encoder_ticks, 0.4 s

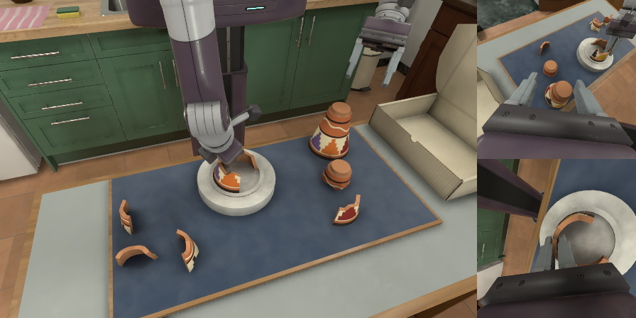R joints -15 65 19 82 27 40 48, 359 -39 80, -43 19 -89, 79 56 -26, 13. L joints 58 -16 94 80 -114 -52 -153, 319 299 234, 56 -45 -69, -62 -79 1, 70. Torso joints 918. Camera 824 -108 561, -68 15 -72, 20 98 1
1875,2784,2265,2976,2357,2504,2596,13,2703,1871,3122,2963,750,1461,311,70,918

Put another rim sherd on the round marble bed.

1874,2784,2266,2977,2354,2501,2601,26,2702,1871,3121,2963,750,1461,312,70,918
